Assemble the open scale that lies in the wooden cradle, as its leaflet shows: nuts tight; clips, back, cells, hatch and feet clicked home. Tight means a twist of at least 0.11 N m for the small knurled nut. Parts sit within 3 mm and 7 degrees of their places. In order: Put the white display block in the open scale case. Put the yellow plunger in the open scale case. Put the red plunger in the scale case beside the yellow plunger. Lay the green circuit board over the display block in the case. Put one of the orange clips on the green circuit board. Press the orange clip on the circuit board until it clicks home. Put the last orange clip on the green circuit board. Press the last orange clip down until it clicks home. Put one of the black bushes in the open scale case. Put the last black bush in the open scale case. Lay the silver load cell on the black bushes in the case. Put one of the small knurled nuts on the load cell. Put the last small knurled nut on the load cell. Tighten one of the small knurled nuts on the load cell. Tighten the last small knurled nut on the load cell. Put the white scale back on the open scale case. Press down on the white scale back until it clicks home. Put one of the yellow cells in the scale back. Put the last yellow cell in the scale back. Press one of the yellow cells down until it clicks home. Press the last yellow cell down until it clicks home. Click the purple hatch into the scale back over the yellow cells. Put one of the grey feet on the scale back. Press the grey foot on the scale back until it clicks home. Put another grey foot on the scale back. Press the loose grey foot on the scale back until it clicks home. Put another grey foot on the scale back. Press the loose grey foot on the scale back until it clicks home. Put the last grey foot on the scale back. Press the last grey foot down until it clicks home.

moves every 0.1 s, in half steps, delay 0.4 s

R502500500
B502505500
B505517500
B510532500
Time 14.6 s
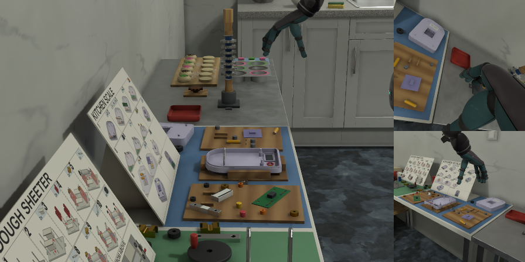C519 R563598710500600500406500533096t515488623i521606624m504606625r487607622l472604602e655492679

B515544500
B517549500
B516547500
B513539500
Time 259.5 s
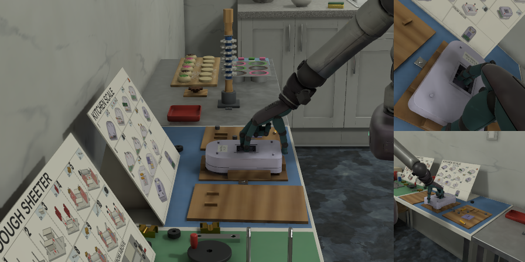C519 R542647632497600500400497507086t514496624i524597625m507597624r490540566l479539559e608540578

R504502501m499502503
R502478500m499502504
R502458500e538434551
R502446502e546434552
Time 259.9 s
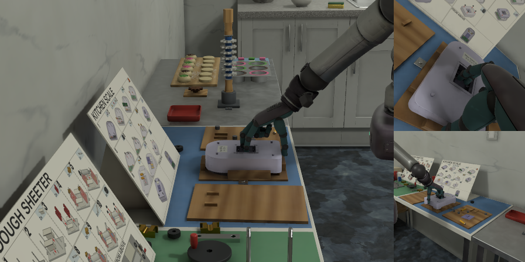C519 R542648632494600500400494507086t514496624i524597625m507597623r490540566l479539559e607543575

R504444503m501499499e548444544
R504458503m501498498
R502476502
hold
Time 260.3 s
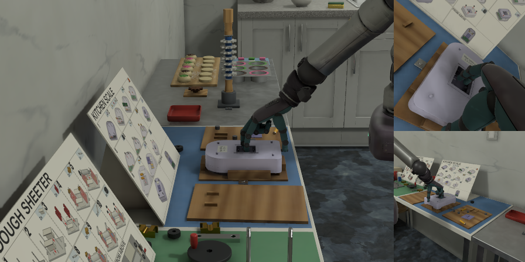C519 R542644632499600500400499506087t514496624i524597625m506599627r490540566l479539559e610538579

hold
hold
hold
Ri499501500m499494499
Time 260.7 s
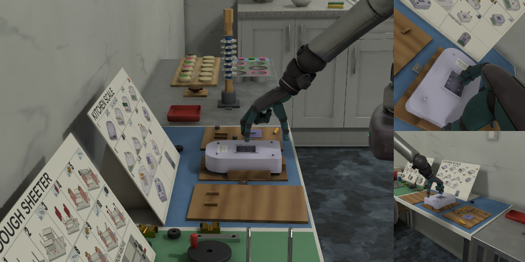C519 R542637632500600500400500506086t514496624i524597625m507597626r490540566l479539559e617530585

Rt500497500i496504500m498473492
Rt501494499i494507499m499453471
Rt501493498i494506498m501458456
Ri496503499m502477464
hold
Rt500499500m500498493
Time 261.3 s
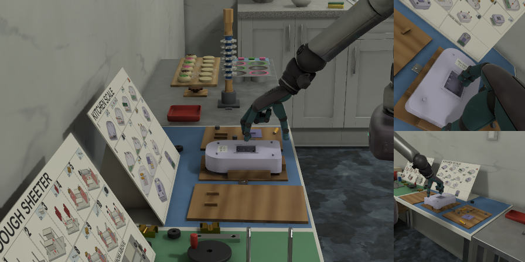C519 R542637632500600500400500506083t514495625i522599625m505586623r490540566l479539559e617530585

Ri499502499m500500495
hold
hold
R504498511t500515501i500490501
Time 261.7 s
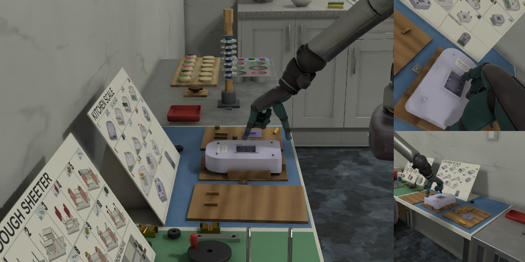C519 R542637632500600500400500506071t515488623i516604624m506544579r490540566l479539559e617530585

R507498521500502500500t500517500i500488501
R510498538500504500500t500514497i500488499
R512500553500506500500t500510491i500490490
R516500567500508500500t501511484i501488482e463502518
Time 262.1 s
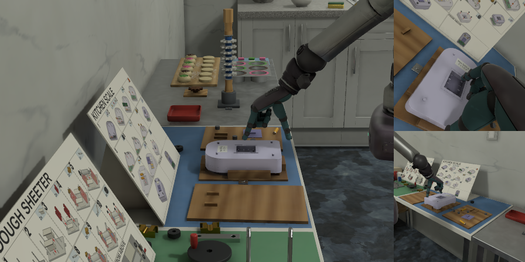C519 R542637632500600500400500506071t515488623i515603625m506544574r490540566l479539559e617530585

R518500580498508500500t501510486i501490485e452504523
R521500586500510500500t500511491i501490492e447504528
R520500590500510500500t500510497i501489498e442504533
R522498593500510500500t501510500i501491500e441504537
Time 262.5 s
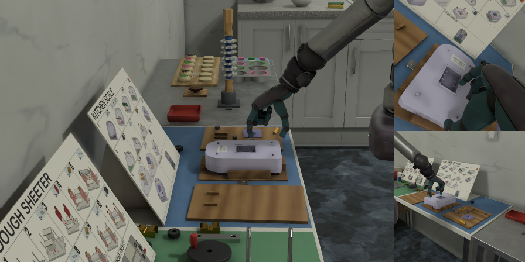C519 R543637637500600500400500508043t515507620i515587623m506544574r490540566l479539559e614529587

R522498593500510500500t500503499i500498499m500500499
R522498593500510500500t500498500i500496500m501500500
R522500593500510500500t500501500i500498500m500500501
R522500593500510500500t500503499i501491498m500500498r500500498l500500499
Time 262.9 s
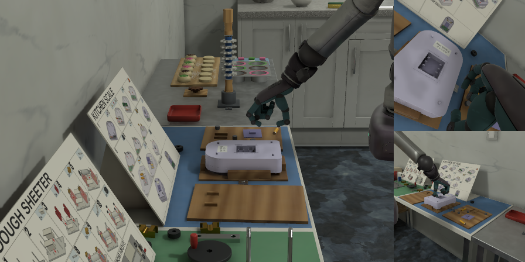C519 R546637651500600500401500513021t516521606i517572608m506544574r490540566l479539559e606530591

R522500593500510500500t500502500i500498500m499500500r500500501l500500501e441512555
R520498592500510500500t500502499i500498499r500500501l500500501e443514556
R522500591500510500500t501508498i501494498m500500499r500500499l500500499e444516560
R522506591500508500500t501502500i500499500m501500500r499500500l500500499e443518566
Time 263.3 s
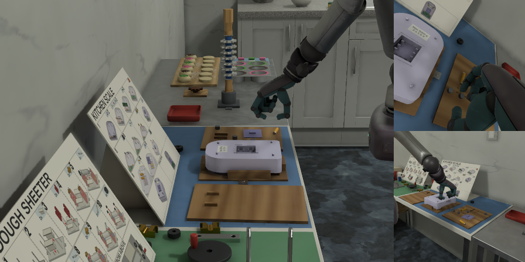C519 R549637666500600500402500519016t517524606i517566608m507543574r490540566l479539559e596530599

R522514589500508500500i500503501m500500501l501500500e442524570
R520526580500508500500i499505502r500500501l500500501
R517538570500508500500t500499501
R514552555502506500500
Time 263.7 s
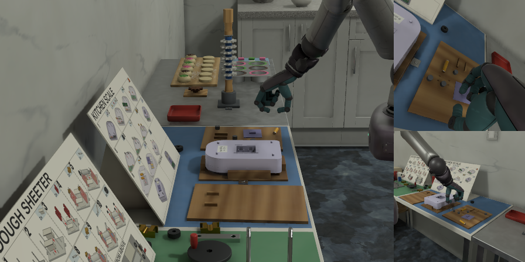C519 R552637681500600500403501525008t517529605i518562606m506543573r490540566l479539559e586532609

R510564542502504500500
R508566528
R506560515500502500500e456550534
R505546507
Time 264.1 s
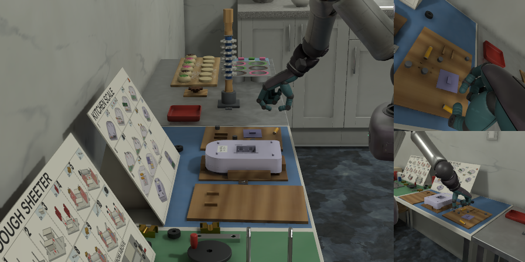C519 R555641695501600499404501529009t518529606i518564608m506543574r490540566l478539560e577537621

R504534503
R502520500
hold
R502502500
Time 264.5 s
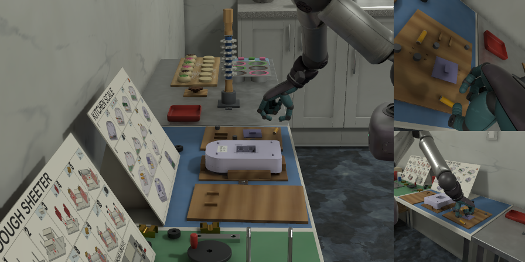C519 R557652700501600500405501531010t518529607i518565608m506543574r490540566l478539560e568545629

hold
hold
R502510500500500502500
R502520500
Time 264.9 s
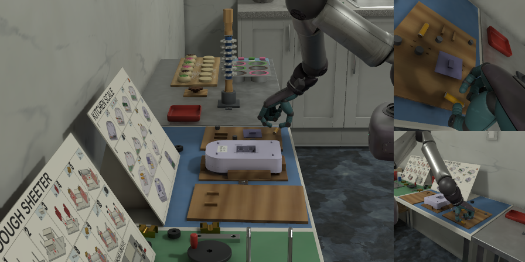C519 R557656701501600500405501531010t518529607i518565608m506543574r490540566l478539560e566548631

R502524500
R500520500
R500510500502500502500
R502504500
hold
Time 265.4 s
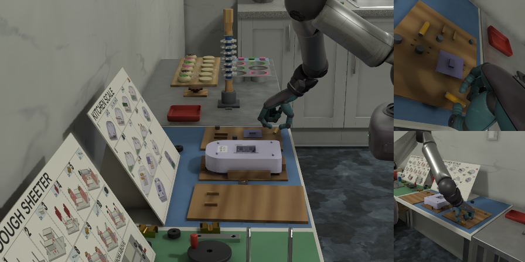C519 R557658701500600500405500531010t518529607i518565608m506543574r490540566l478539560e565549632

hold
hold
Rt500505500i501495500
hold
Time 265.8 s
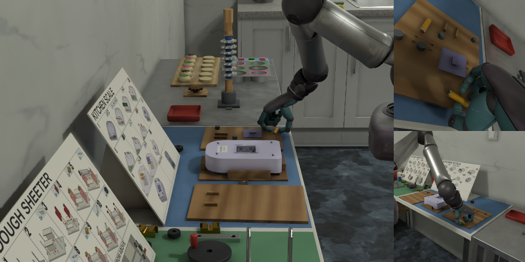C519 R556660701499600500405499531009t518529607i518564608m506543574r490540566l478539560e563551633

Ri500495500
Ri500495500
Rt500501500
Rt500502500i501495500
Rt500498500i500499500
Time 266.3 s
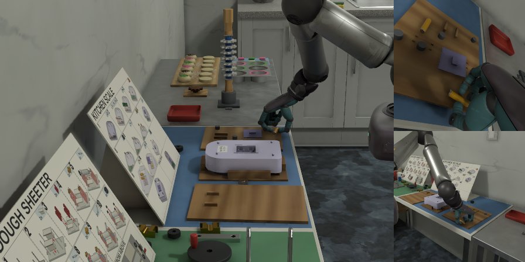C519 R557660701499600500405499531004t518533606i518561608m506543574r490540566l478539560e563551633

Rt500501499i500498499m500500499r500500499l501500499
Rt500503498i500498498m500500497r500500497l501500497
Ri501497499
Rt501504498m500500497r500500497l501500497
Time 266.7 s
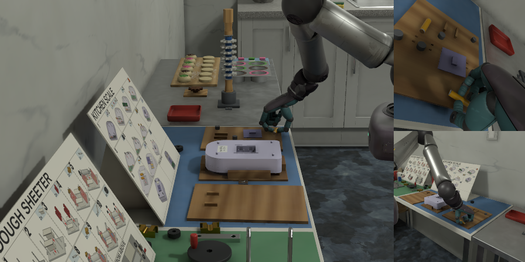C519 R557660701499600500405499531001t518535607i519557608m506543574r490540566l478539560e563551633

Ri500497499m500500497r500500497
R502498500m500500497r500500497l500500498
R502492500t500503499i500496499m500500497r500500497l500500498
R500478500m500500497l500501498
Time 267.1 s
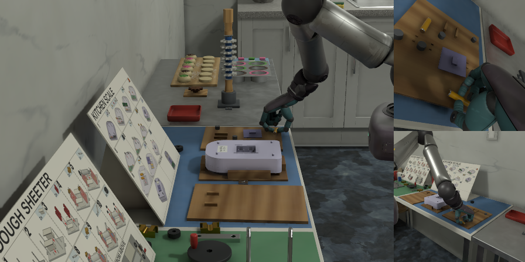C519 R557660701499600500405499531000t517535606i519556607m506543572r490540564l479539557e563551633

R500458498e521470483
R496436487500498500500i501496498m500501498r500501499l500501499e536452465
R488420472500496500500e553438446
R476420446500494502500e569434426
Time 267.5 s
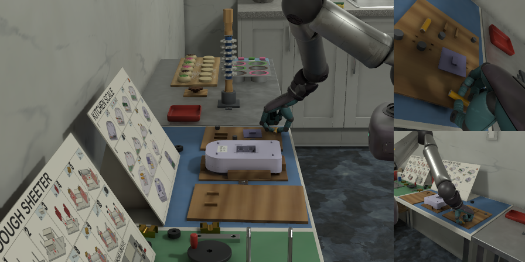C519 R557660701499600500405499531000t518535606i519556608m506543568r490540560l479539554e564551633

R465434417500490502500m500500499r499501499l500501499e575440411
R452456393499488504500e574454404
R446478380499488504500e568468404
R443492373501486504500e565480409
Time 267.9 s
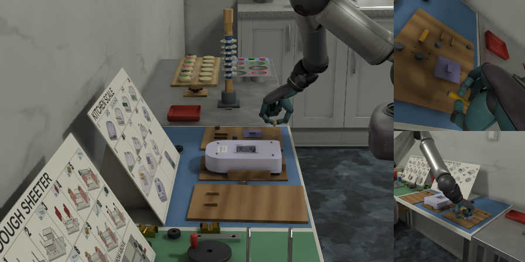C519 R556651699499600500405499530000t518535606i519556608m506544565r490541559l479540553e569544628

R444498372501486504500e564486415
R444498372501486504500e563490423
R444498372499486504500e562494429
R444498370499486504500e559498436
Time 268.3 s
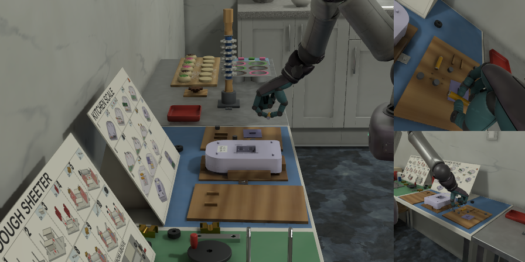C519 R548642683498600500403498524000t518535606i519556608m506544564r490541558l478541552e581536612

R444500370499486504500e554500444
R447504378499486504500e542506450
R452510393499488504500e529514456
R464516419499492504500e514520462
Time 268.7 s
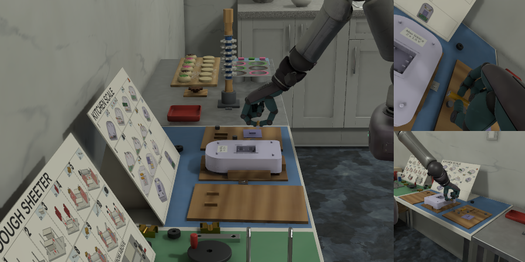C519 R538642662496600501401495517000t518535606i519556608m506544564r490541558l478541552e591534599

R480522450
R490520476500498502500
R497514491
hold
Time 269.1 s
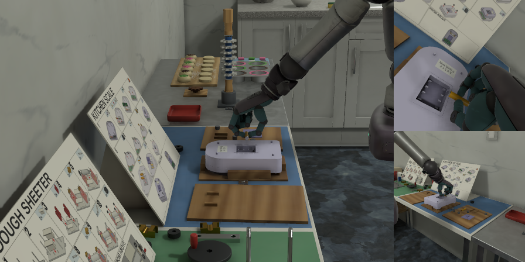C519 R528643641494600501401494509000t518535606i519556608m506544564r490541558l478541552e599534590

hold
hold
R502500500502504500500
R502502500502510500500
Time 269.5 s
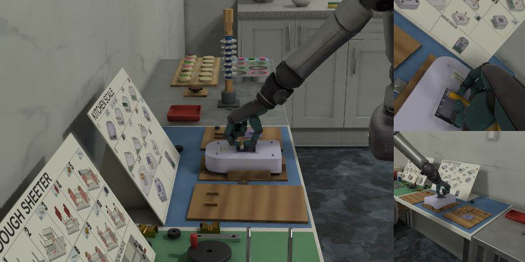C519 R525646634493600500401493507000t518535606i519556608m506544564r490541558l478541552e599538586

R502504500
R502504502
R502504502
R502504502
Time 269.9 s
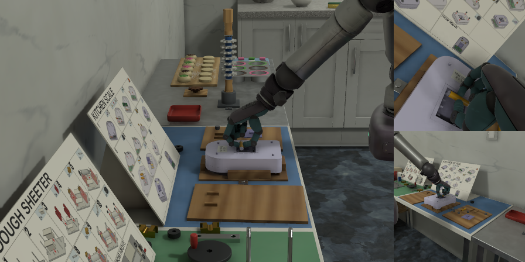C519 R525647634493600501401493508000t518535606i519556608m506544564r490541558l478541552e599538585

hold
hold
hold
Rt501502500r500501500
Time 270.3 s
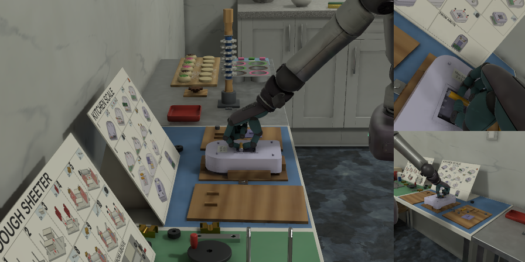C519 R525648634493600502401492511000t518535606i519556608m506544564r490541558l478541552e599539584

Rt500501500i500499499
Rt500499500i500501500r500499500
Rt500497499i500503500r500499500
Rt500495499i500505500
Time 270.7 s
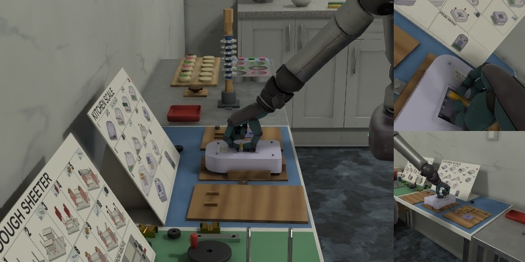C519 R525648634493600502401492511000t518535606i519556608m506544564r490541558l478541552e599539584

Rt500492502i499510500m500499504r500500503l500499502
Rt500497501m500500506r500499504l501497503
Rt500499500i498508500m500499507l501498504
Rm500500505r500500502l501498503
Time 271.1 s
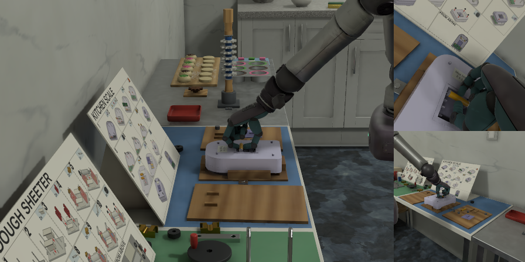C519 R525648634493600502401492511003t518533606i519558608m506544564r490541558l478541552e599539584

R502498500i499502500m500500504r500500502l500500502
R502494500t500501499r500500504l500500503
R502482502t500507497i501494498m500500499r500500502l500501501
R503472505500502500500t501512495i502488495m500500497r500501498l500501499
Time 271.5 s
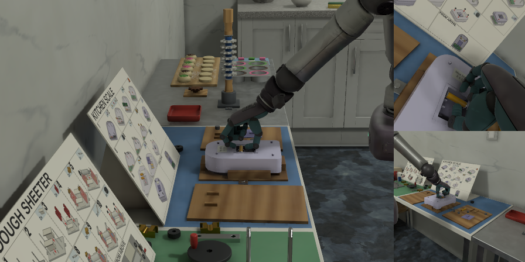C519 R525648634493600502401492511012t518528607i517567607m506543571r490540562l479539556e599539584

R502470511500512500500t500498501i500499501m500500501r500500501l500500501
R503474519500524500500e524474516
R503482533500542500500r500500502
R503490547498558498500r500500501
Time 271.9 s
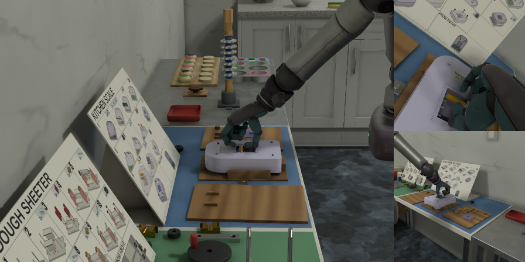C519 R525646634493600502401492511006t518532605i518564606m506543573r490540565l478539558e599538585

R503496559498572498500
R501494567498580498500e486434636
R501492569498584500500e480450628
R503492569498584498500
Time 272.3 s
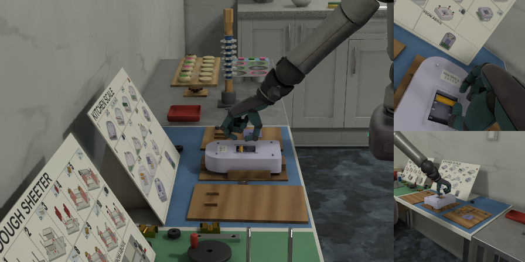C519 R525643638493600503404493527010t518529606i518565608m506543574r490540566l478539559e603533588

R505496568499584496500
R508498566499584496500
R508500566498586498500
R507500568498586500500
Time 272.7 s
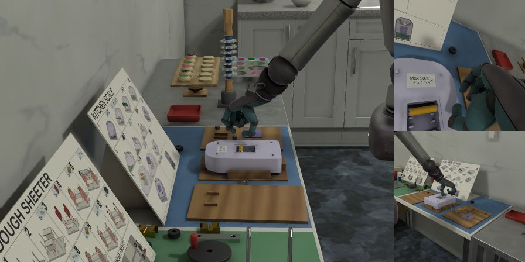C519 R525642649496600503426495567011t518528606i517565608m506543574r490540566l478539559e601524606

R507500570496586499500
R505502570496584499500
R504512565498580500500
R505524559498574500500
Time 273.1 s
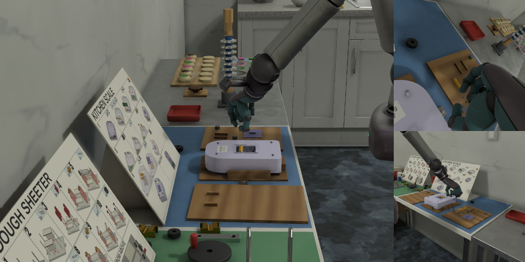C519 R526642660499600503466496594011t518528606i517565608m506543574r490540566l478539559e595524614

R505546547498560500500
R504564537498544500500
R502566523498526500500
R502556512498512502500e463534514
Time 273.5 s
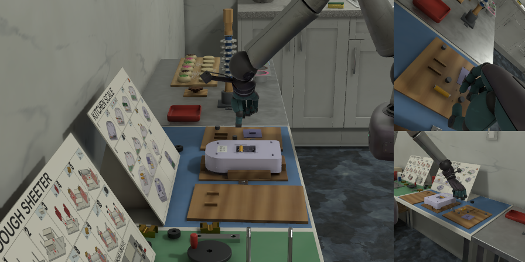C519 R526643671500600502514498599011t518528606i517565608m506543574r490540566l478539559e586530617

R503534507
R504516503498502502500
hold
R502500500
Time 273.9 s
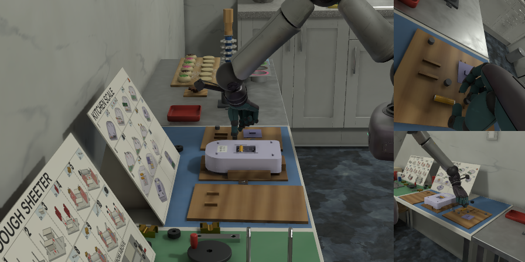C519 R527653677501600501538499593011t518528606i517565608m506543574r490540566l478539559e575539619

hold
hold
R502508502500498500500
R500518502
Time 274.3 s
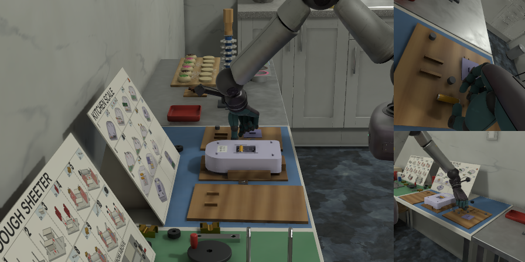C519 R527656677500600500539500592011t518528606i517565608m506543574r490540566l478539559e573541621

R500522500
R500520500
hold
hold
hold
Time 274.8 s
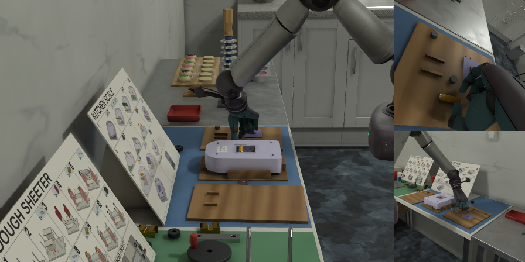C519 R527658677500600500539500592011t518528606i517565608m506543574r490540566l478539559e572542621

Rt500505500i501495500
hold
Ri500495500
Rt500502500i500495500
hold
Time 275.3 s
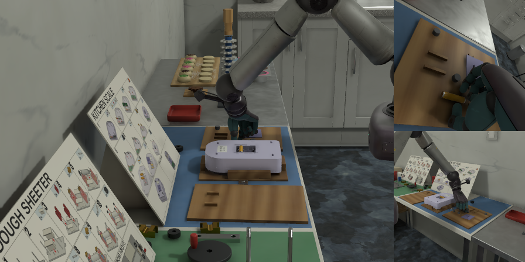C519 R526660677500600500539500592011t518528606i518565608m506543574r490540566l478539559e571543620

Rt500502500i501495500
Rt500503500i500500501
Rt500500499i500499499
Rt500502498i500497498m500500497r500500498l501501498
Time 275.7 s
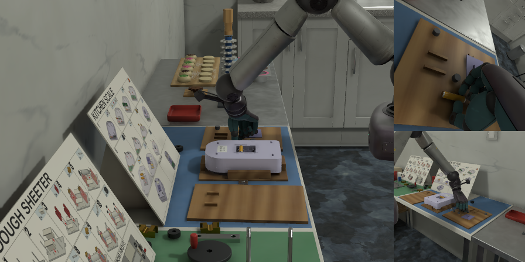C519 R526660677500600500539500592003t518533606i518559608m506543574r490540566l478539559e571544620

Rr500500497
Ri501496499m500500497r500500497l501501497
Rt501503499m500500497r500500497
Rm500500497r500500497l500500498
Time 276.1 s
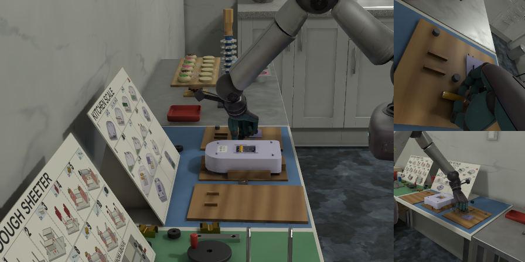C519 R526660677500600500539500592001t518535607i519558608m506543574r490540566l478539559e571543620

R502494500t500504499m500500497r500500497l500500498
R502488500i500496499m500500497r500500497l500500498
R502470500
R504452501500496502500m500500497r500501498l500501498
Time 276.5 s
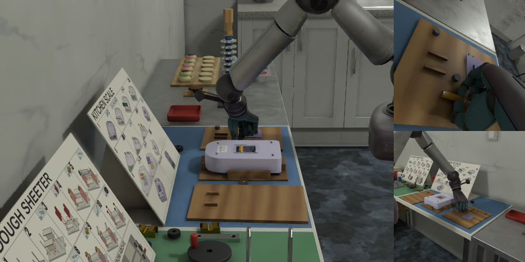C519 R526660677500600500539500592000t518534606i519556607m506543570r490540562l479540556e571543620

R503430492500488502500
R505418483500476500500
R507424467500462500500i501496497m500501499r500502499
R510442453500448500500
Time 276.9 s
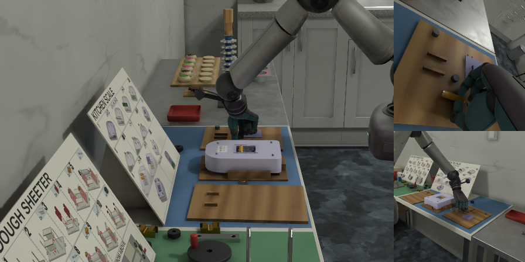C519 R526659677500600500539500592000t518535606i519556608m506543567r490540559l479540554e572542620

R511464443500436500500
R512482437500426500500
R513494433500422500500
R513498431500420500500
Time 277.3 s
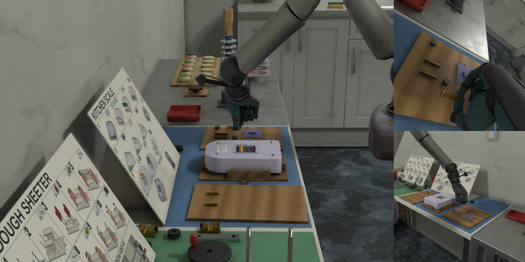C519 R527646674500600500527500596000t518535606i519556608m506544564r490541558l478541552e580534619

R513498429500420500500
R513498429500420500500
R513500429498420500500
R513500431498420500500e544480501
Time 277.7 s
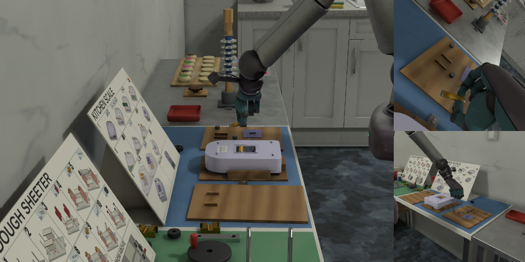C519 R528642664500600500488500599000t518535606i519556608m506544564r490543557l478541552e592526616

R513500431498420500500e537486494
R511502431500422502500e530494476
R511508441500432502500e519510444
R512516449498444500500e508530412
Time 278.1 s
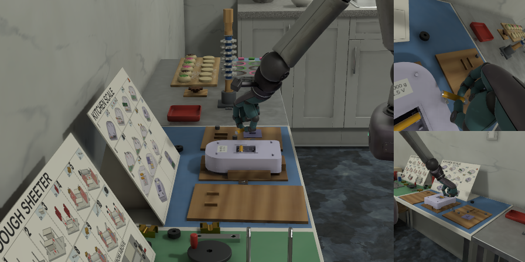C519 R530642652501600500444500583000t518535606i519556608m506544564r490543557l478541552e601521615

R511522467498462498500e496544400
R505520481500476500500
R501514492
R500506498500496502500
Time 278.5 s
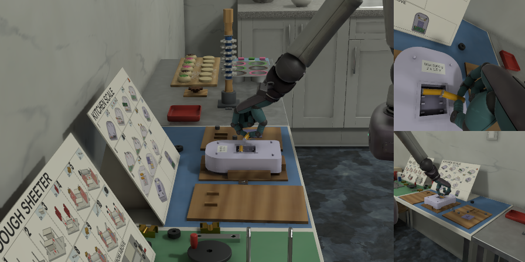C519 R531643641500600500414500551000t518535606i519556608m506544564r490543557l478541552e606520611

hold
hold
R502500502
hold
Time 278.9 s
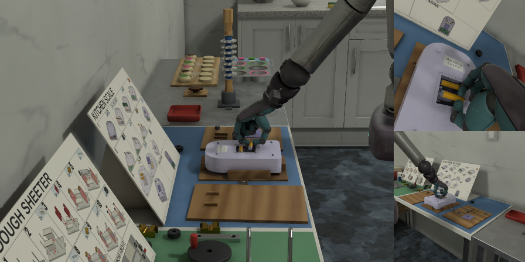C519 R532646636501600500406501535000t518535606i519556608m506544564r490543557l478541552e605527597

hold
R502500502496492497500
R499502504493486495500
R499502504495486495500
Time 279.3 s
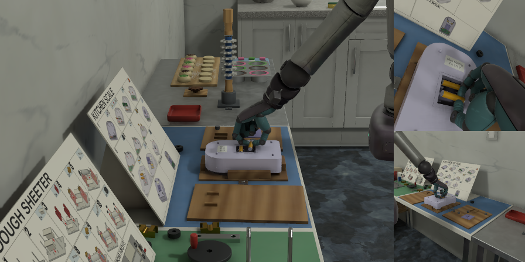C519 R532647636501600500406501534000t518535606i519556608m506544564r490543557l478541552e605528595

R500504502
R502504500
R502504500
hold
